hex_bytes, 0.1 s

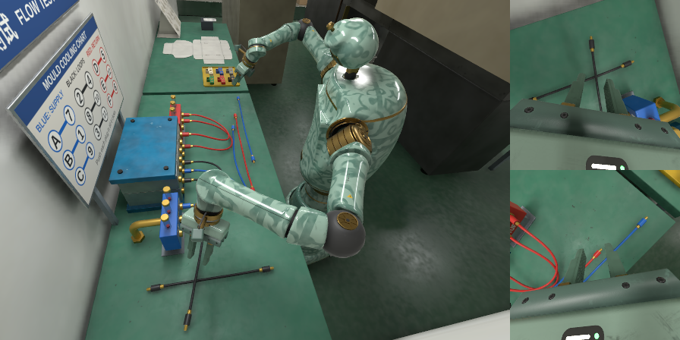R -44 583 1134, -42 88 20, 43 0 90, 34. L -94 616 244, -17 89 -43, -93 -1 37, 34. Base. Camera 790, 6 74 67, 100 -9 0

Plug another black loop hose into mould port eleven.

800800800800800800B1F8737F391884080077AB1E800800800
